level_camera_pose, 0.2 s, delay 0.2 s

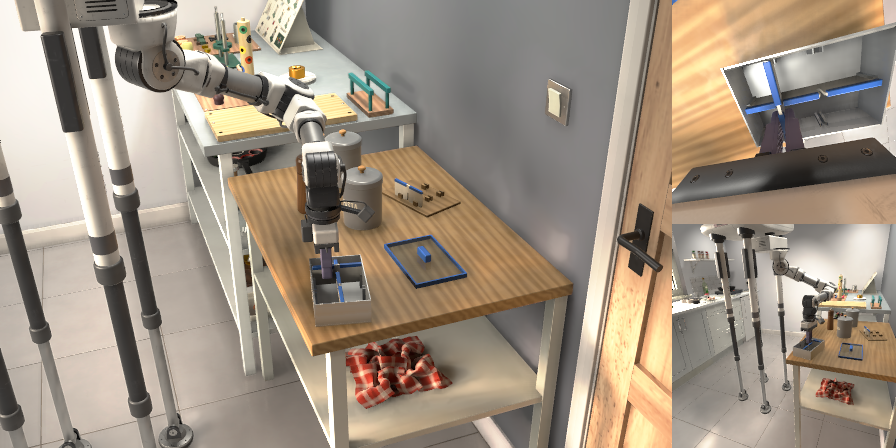R -49 815 1293, 0 100 0, 9 0 -100, 6. Base. Camera 864, -2 48 88, 100 4 0
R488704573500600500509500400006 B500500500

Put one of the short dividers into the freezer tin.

R488708573501600499509499400000
